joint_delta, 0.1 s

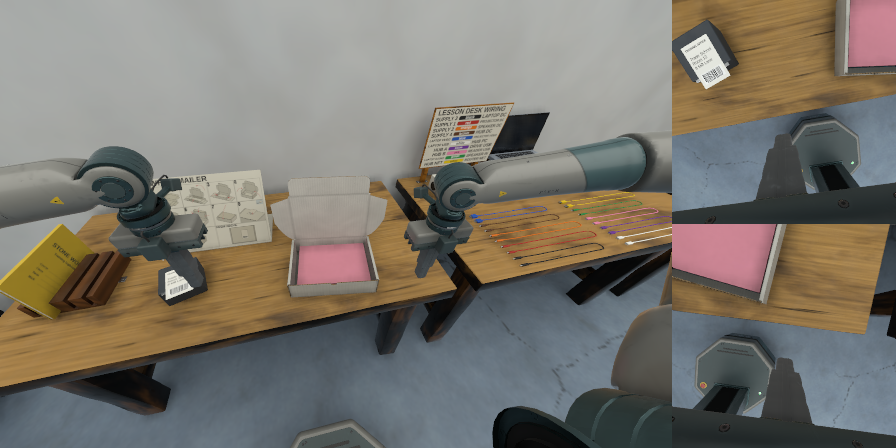R joints 115 60 -123 134 -88 74 -110, 436 -300 222, 0 0 -100, 0 -100 0, 0. L joints 101 51 -94 127 -82 89 -105, 477 234 279, 0 -1 -100, -2 -100 1, 0. Torso joints 772. Base. Head -11 42. Camera 136 -15 704, 73 -14 -67, -19 -98 0

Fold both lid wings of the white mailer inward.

R503489522378565505401539 L490431513411501490429537 B500500500
